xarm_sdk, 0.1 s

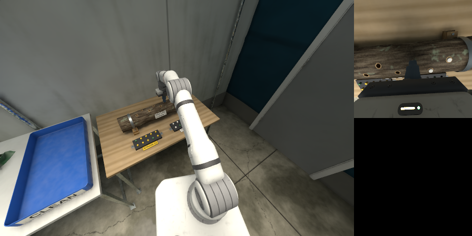R 775 120 155, 2 0 -100, 36 -93 1, 0. Camera -3 137 793, 66 -11 -74, -16 -99 0
arm.set_servo_cartesian([775.4, 120.4, 154.9, 179.7, -1.0, 21.1])
arm.set_gripper_position(0)

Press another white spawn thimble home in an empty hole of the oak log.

arm.set_servo_cartesian([773.4, 117.9, 158.5, 179.5, -0.3, 21.1])
arm.set_gripper_position(178)
